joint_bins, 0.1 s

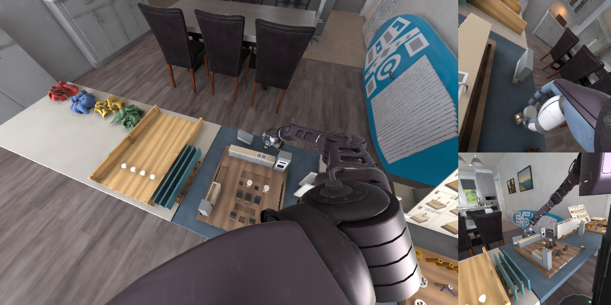R joints 34 56 -67 52 117 -19 -47, 477 -437 56, 0 0 -100, 99 16 0, 23, tips 13 21 105, 20 57 106, 6 57 106, -9 34 55, -18 33 50. Torso joints 802. Base. Head -25 58. Camera 113 -33 749, 48 -22 -85, -42 -91 0

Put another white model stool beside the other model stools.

128 128 128 128 128 128 128 58 128 132 128 128 124 128 128 124 128 128 128 128 128 128 128 128 128 128 128 128 128
